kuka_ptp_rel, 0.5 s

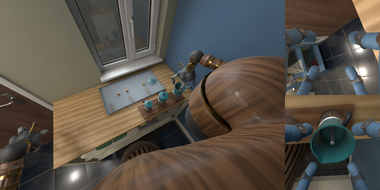R joints 106 81 -100 122 76 -86 158, 402 -593 205, 0 0 -100, -77 -63 0, 104, tips 0 -62 178, 62 0 178, -1 62 178, -62 0 179. L joints -68 -49 71 127 11 -73 120, 560 577 155, 59 40 -70, 28 -92 -29, 90, tips 0 55 179, 54 0 179, 0 -55 179, -54 0 179. Torso joints 467. Base. Head -29 57. Camera 94 -35 859, 48 -26 -83, -48 -88 0

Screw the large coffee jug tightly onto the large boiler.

R: PTP_REL {A1 -0.82, A2 4.05, A3 -2.23, A4 0.17, A5 2.02, A6 4.01, A7 -45.27}
R: GRIP(104.5)
L: PTP_REL {A1 -0.05, A2 -0.07, A3 0.16, A4 0.14, A5 0.15, A6 -0.15, A7 -0.02}
L: GRIP(89.9)
SET_torso({t1 -1.6})
